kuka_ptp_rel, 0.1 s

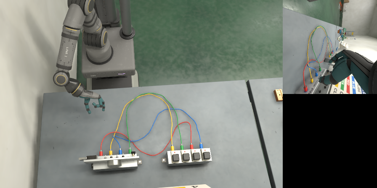R joints 16 -2 -9 129 -116 -62 6, 432 -2 171, 68 9 -73, -13 99 0, 33, tips 13 8 105, 13 71 105, 5 36 62. Torso joints 541. Base. Camera 814 174 1282, -37 3 -93, 7 100 0

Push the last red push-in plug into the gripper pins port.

END
